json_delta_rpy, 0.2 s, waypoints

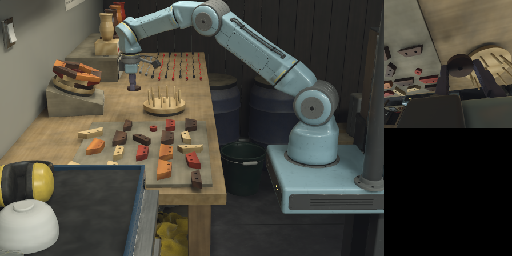R 635 -309 126, -1 1 -100, 1 -100 -1, 43. Camera 429 1436 603, 0 -94 -34, -100 0 0

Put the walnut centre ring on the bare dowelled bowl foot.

{"arm": {"position": {"x": -39.6, "y": -37.4, "z": 0.0}, "rotation": {"roll": -0.1, "pitch": 0.1, "yaw": 0.0}, "grip": 0.47}}
